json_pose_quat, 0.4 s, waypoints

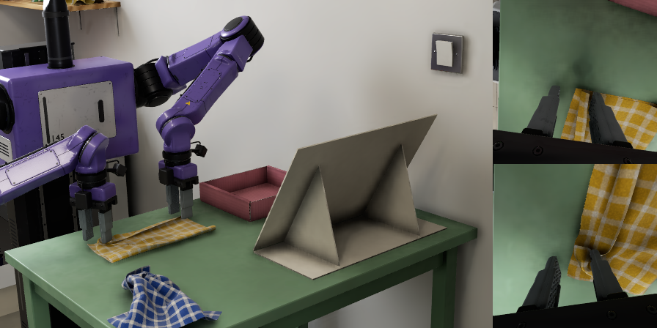R 381 -95 23, 0 1 -100, 89 46 1, 40. L 367 135 23, 0 0 -100, 100 10 0, 40. Base. Camera 1954 -828 685, -77 57 -28, 60 80 -3
{"right": {"position": [0.381, -0.095, 0.023], "rotation": [0.003, -0.517, -0.856, -0.006], "gripper": 0.040}, "left": {"position": [0.367, 0.135, 0.023], "rotation": [0.001, -0.671, -0.741, 0.000], "gripper": 0.040}, "base": [0.000, 0.000, 0.000]}

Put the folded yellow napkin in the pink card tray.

{"right": {"position": [0.370, -0.100, 0.073], "rotation": [0.004, -0.517, -0.856, -0.003]}, "left": {"position": [0.355, 0.134, 0.073], "rotation": [0.002, -0.671, -0.742, 0.000]}}
